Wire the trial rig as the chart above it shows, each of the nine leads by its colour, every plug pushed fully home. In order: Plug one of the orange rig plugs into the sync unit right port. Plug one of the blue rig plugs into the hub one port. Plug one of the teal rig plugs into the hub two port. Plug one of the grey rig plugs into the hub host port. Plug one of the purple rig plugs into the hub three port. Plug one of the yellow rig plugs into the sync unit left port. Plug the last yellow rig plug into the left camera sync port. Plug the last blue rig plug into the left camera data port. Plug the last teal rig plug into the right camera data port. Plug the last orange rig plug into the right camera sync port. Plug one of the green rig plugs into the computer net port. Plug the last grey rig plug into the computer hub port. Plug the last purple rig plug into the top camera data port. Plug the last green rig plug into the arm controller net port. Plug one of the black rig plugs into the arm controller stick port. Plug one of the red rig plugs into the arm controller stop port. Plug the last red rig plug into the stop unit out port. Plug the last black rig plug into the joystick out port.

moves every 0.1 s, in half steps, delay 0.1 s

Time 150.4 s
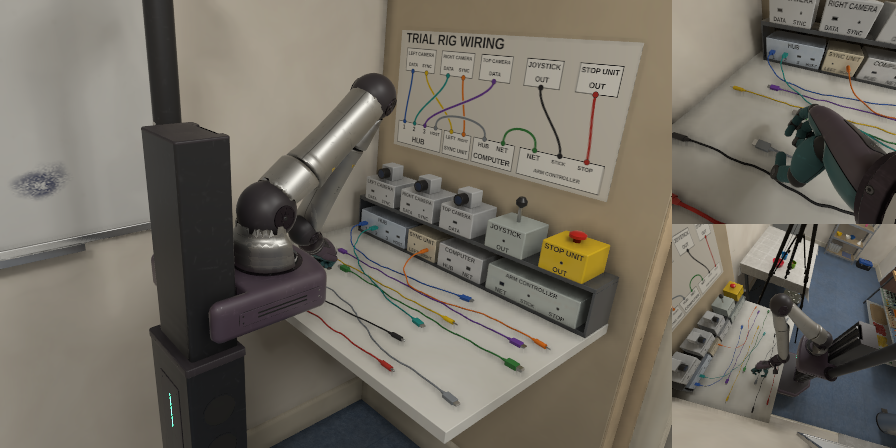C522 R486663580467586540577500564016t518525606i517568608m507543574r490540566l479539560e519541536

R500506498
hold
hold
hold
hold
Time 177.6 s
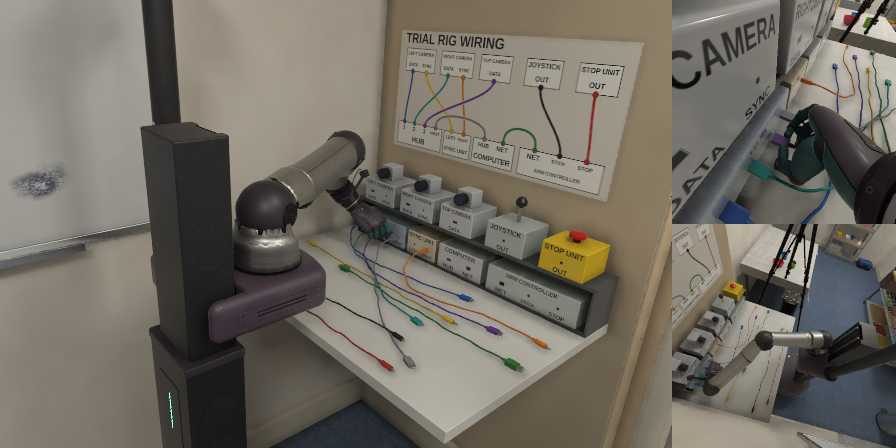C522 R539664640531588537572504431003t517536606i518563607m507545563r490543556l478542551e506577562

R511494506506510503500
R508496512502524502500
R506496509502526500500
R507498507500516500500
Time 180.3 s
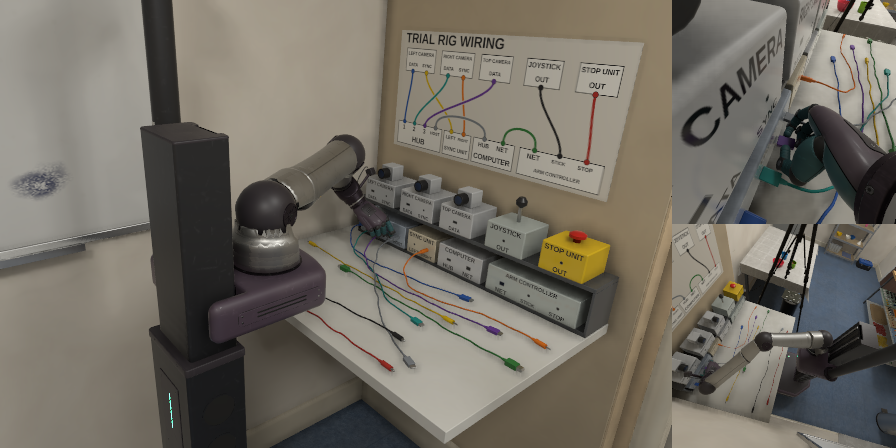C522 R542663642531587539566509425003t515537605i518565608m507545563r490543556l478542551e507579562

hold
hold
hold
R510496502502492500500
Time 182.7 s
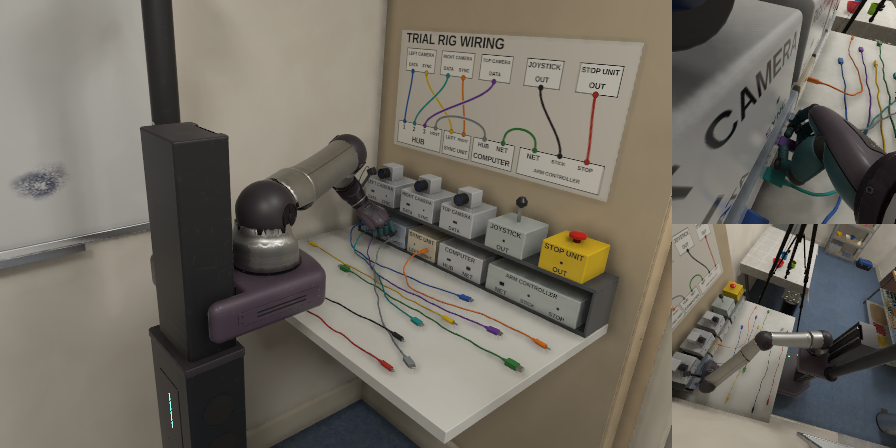C522 R543663643529587540569510428003t518536606i518564608m507545563r490543556l478542551e507579562

hold
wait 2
R508498502
R502498498t504517490i504482490
R499498496t501506497i501493497
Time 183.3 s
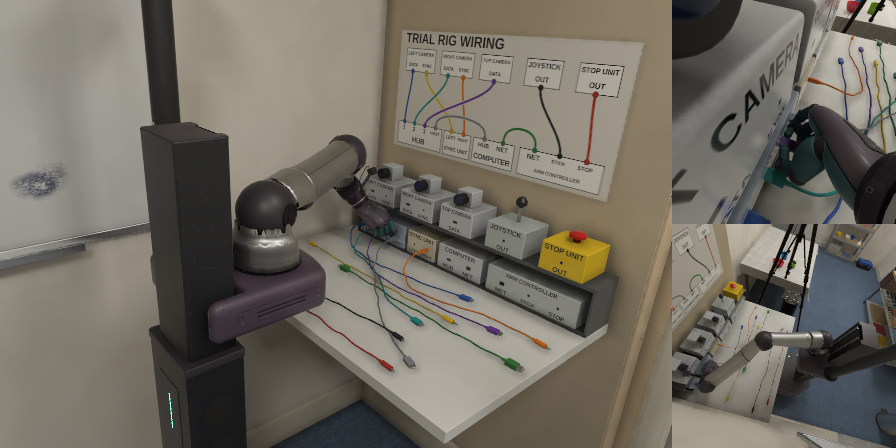C522 R543663643529587540569510428003t516536606i518564608m507545563r490543556l478542551e507579562

R495498493t500499500i500501500
Rt500497501i500503500
hold
hold
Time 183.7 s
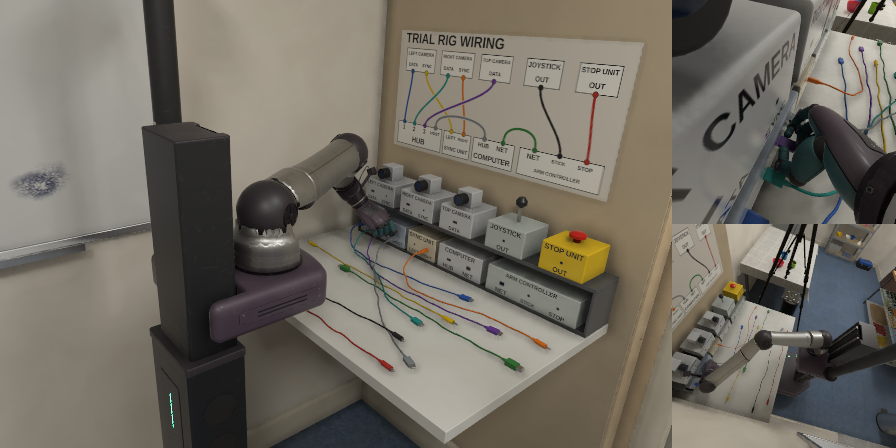C522 R543663643530586541569510428006t516534606i518565608m507545563r490543556l478542551e508578561

R497496495t500499499
R494488491i499502500
R487478483500502500500
R479464469500504500500
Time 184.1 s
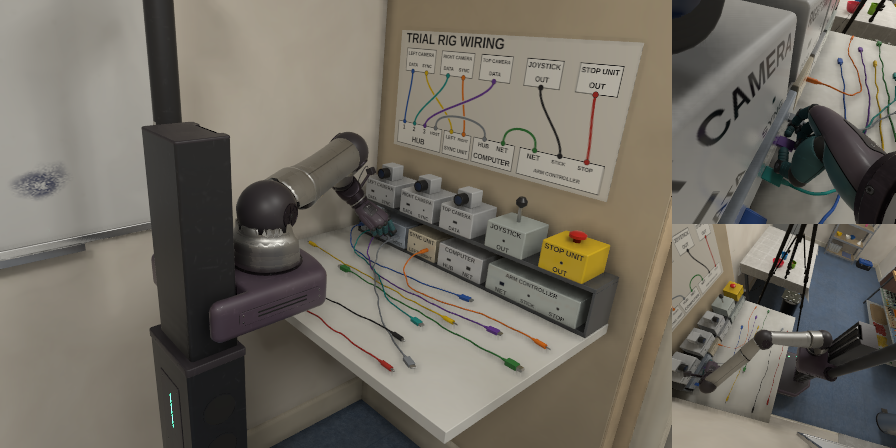C522 R542663643529587540569510428008t516533605i517567608m507545563r490543556l478542551e508578561

R476454457500508500500t500497501i500499500m500499505r500498504l500498504
R481450433498518500500i500498500m500498507l500499503
R491450409498532500500t501497501m500498508r500498507l501498506
R504462395496542499500t501498500m499500506r500500504l501500503
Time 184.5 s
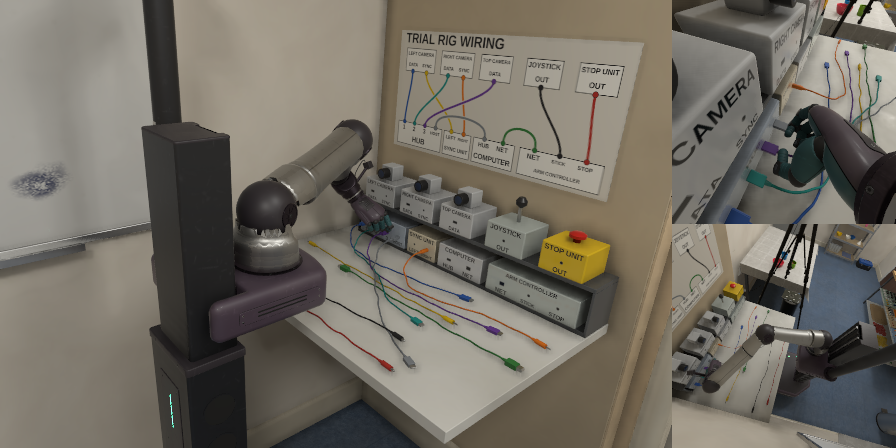C522 R539656635532587539565510424009t516530606i517566608m507543568r490541559l478540554e510570558

R518472389496548499500t501498500m499501504r500500503l500500503
R524484390496550499500r500500502l500500502
R529488392496550501500r500500502
R531490392496552501500m500500501r500500502
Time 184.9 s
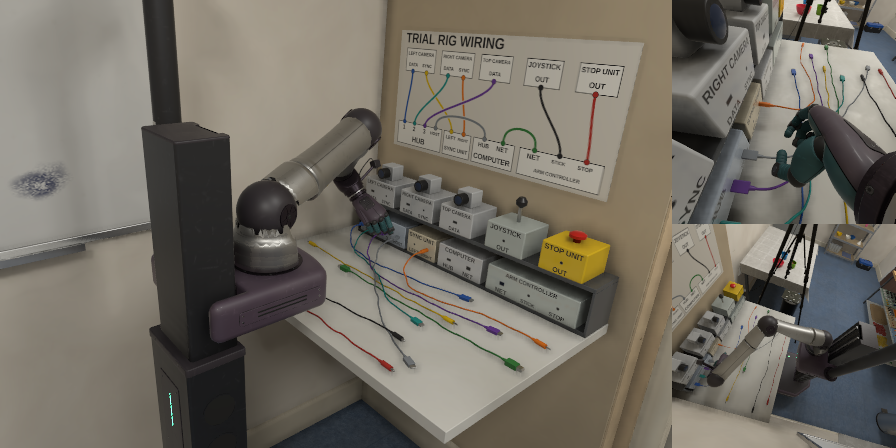C522 R542652618541587528544508411011t517528606i517566608m506543573r490541564l478540558e514562553

R531490392496552501500r500500502l501500501
R531490392496552499500
R531490392496550499500r500499501
R533490392496550499500l500499501
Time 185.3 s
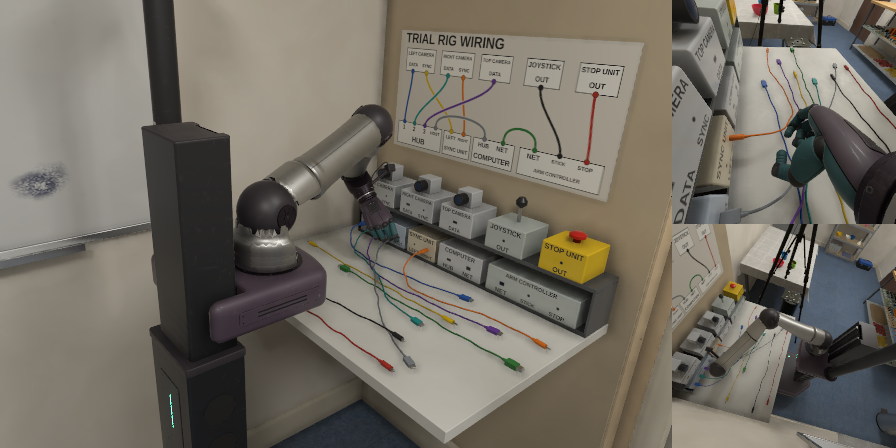C522 R547650601547587514517507402011t517528606i517566608m506543574r490541566l479540559e520559548

R533490392496550499500
R533490394496552499500
R533490394496552499500
R533490394496552501500
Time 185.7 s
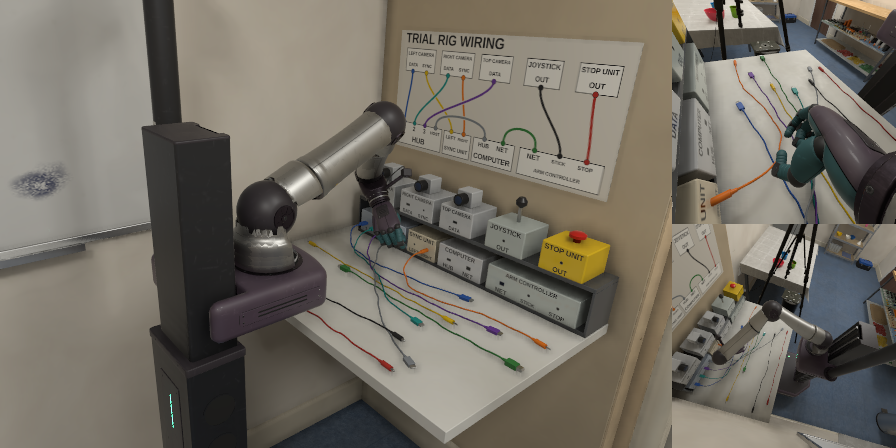C522 R552649584549587499490505401011t517528606i517566608m506543574r490540566l479539560e526556540

R533490392496550501500
R535490393496550499500
R535490393496550499500
R535490393496550499500
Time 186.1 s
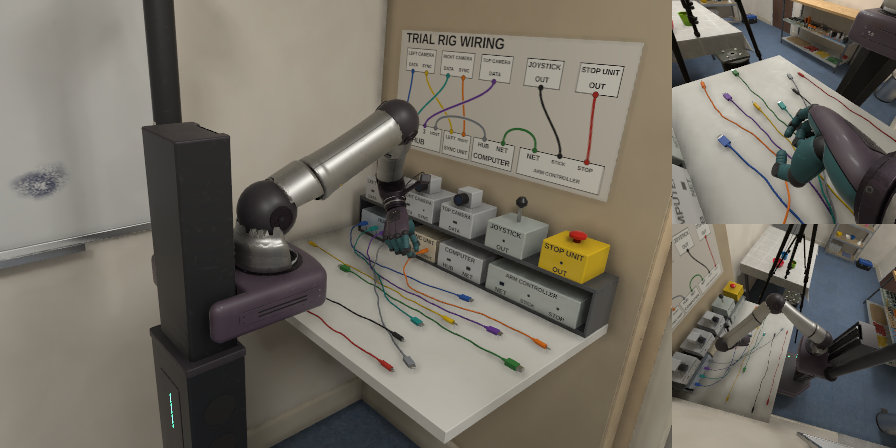C522 R557648566547587484463503407011t517528606i517566608m506543574r490540566l479539560e532553532

R535492393496552499500
R533496392496552499500
R533504394496550501500
R531532404496546501500
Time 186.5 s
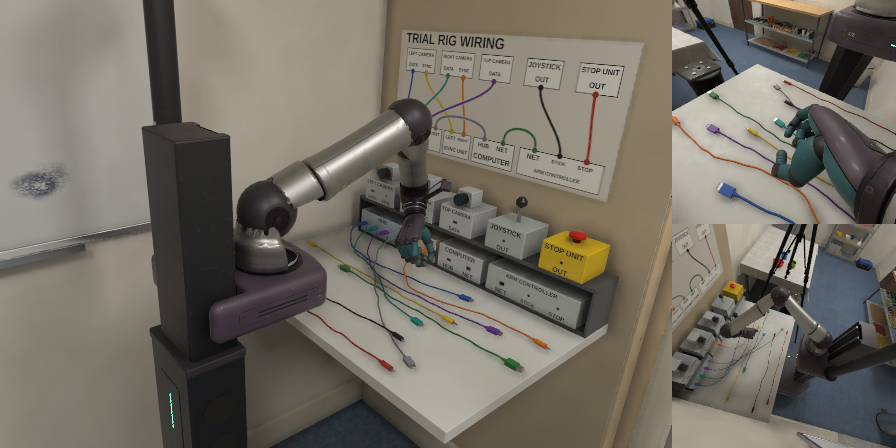C522 R563647549541586470439501421011t517528606i517566608m506543574r490540566l479539560e537551522

R526560418496538499500
R519578443498526500500
R509580465
R503568484500506500500
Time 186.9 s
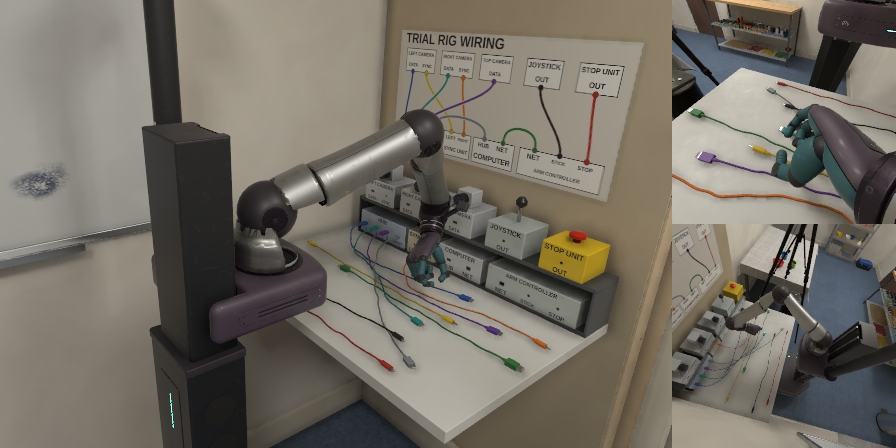C522 R566656537533586461424500435011t517528606i517566608m506543574r490540566l479539560e543556516

R499554494
R498534498
R498518500
hold
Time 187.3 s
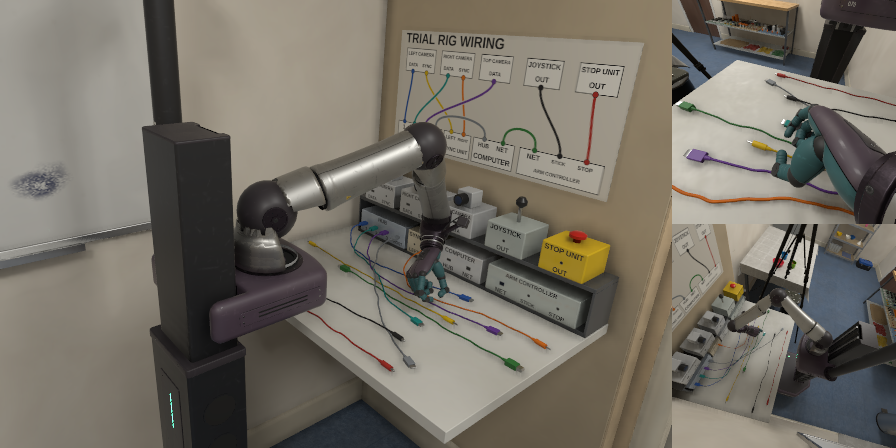C522 R567664536533586460423500436011t517528606i517566608m506543574r490540566l479539560e545562517

hold
hold
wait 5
R509506485500502500500
R520516473
